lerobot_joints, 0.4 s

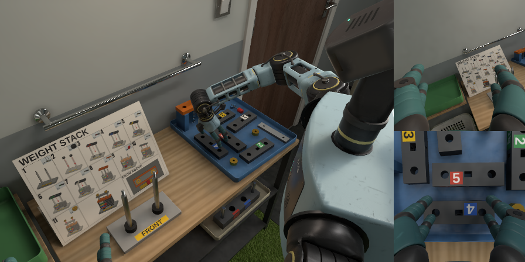R joints 64 66 -90 95 -113 86 64, 406 -423 62, -18 -32 -93, -87 50 0, 88, tips 19 -52 131, 19 52 131, -19 52 131, -19 -52 131. L joints 4 20 45 129 -89 83 -142, 443 321 417, 77 -63 -7, -62 -72 -32, 112, tips 19 66 131, 19 -66 131, -19 -66 131, -19 66 131. Torso joints 681. Base. Camera 190 451 871, 24 -71 -66, -94 -34 3
{"right_j1.pos": 64.4, "right_j2.pos": 66.2, "right_j3.pos": -90.4, "right_j4.pos": 95.4, "right_j5.pos": -113.5, "right_j6.pos": 86.4, "right_j7.pos": 64.2, "right_grip.pos": 79, "right_thumb_x.pos": 18.6, "right_thumb_y.pos": -52.3, "right_thumb_z.pos": 131.3, "right_index_x.pos": 18.6, "right_index_y.pos": 51.7, "right_index_z.pos": 131.2, "right_middle_x.pos": -18.6, "right_middle_y.pos": 52.5, "right_middle_z.pos": 131.1, "right_ring_x.pos": -18.6, "right_ring_y.pos": -52.0, "right_ring_z.pos": 131.0, "left_j1.pos": 4.2, "left_j2.pos": 19.7, "left_j3.pos": 45.2, "left_j4.pos": 128.9, "left_j5.pos": -89.0, "left_j6.pos": 82.7, "left_j7.pos": -142.2, "left_grip.pos": 100, "left_thumb_x.pos": 18.5, "left_thumb_y.pos": 66.1, "left_thumb_z.pos": 131.0, "left_index_x.pos": 18.6, "left_index_y.pos": -66.1, "left_index_z.pos": 131.0, "left_middle_x.pos": -18.6, "left_middle_y.pos": -66.1, "left_middle_z.pos": 131.0, "left_ring_x.pos": -18.6, "left_ring_y.pos": 66.2, "left_ring_z.pos": 131.0, "t1.pos": 681.5, "forward.pos": 0.0, "left.pos": 0.0, "turn_left.pos": 0.0}

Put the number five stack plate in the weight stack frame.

{"right_j1.pos": 63.6, "right_j2.pos": 69.1, "right_j3.pos": -89.4, "right_j4.pos": 96.8, "right_j5.pos": -112.3, "right_j6.pos": 84.5, "right_j7.pos": 69.5, "right_grip.pos": 63, "right_thumb_x.pos": 18.6, "right_thumb_y.pos": -41.3, "right_thumb_z.pos": 131.3, "right_index_x.pos": 18.6, "right_index_y.pos": 40.7, "right_index_z.pos": 131.2, "right_middle_x.pos": -18.6, "right_middle_y.pos": 40.5, "right_middle_z.pos": 131.1, "right_ring_x.pos": -18.6, "right_ring_y.pos": -40.0, "right_ring_z.pos": 131.0, "left_j1.pos": 4.1, "left_j2.pos": 19.7, "left_j3.pos": 45.2, "left_j4.pos": 129.0, "left_j5.pos": -89.0, "left_j6.pos": 82.7, "left_j7.pos": -142.1, "left_grip.pos": 100, "left_thumb_x.pos": 18.5, "left_thumb_y.pos": 66.1, "left_thumb_z.pos": 131.0, "left_index_x.pos": 18.6, "left_index_y.pos": -66.2, "left_index_z.pos": 131.0, "left_middle_x.pos": -18.6, "left_middle_y.pos": -66.2, "left_middle_z.pos": 131.0, "left_ring_x.pos": -18.6, "left_ring_y.pos": 66.2, "left_ring_z.pos": 131.0, "t1.pos": 681.5, "forward.pos": 0.0, "left.pos": 0.1, "turn_left.pos": 0.0}
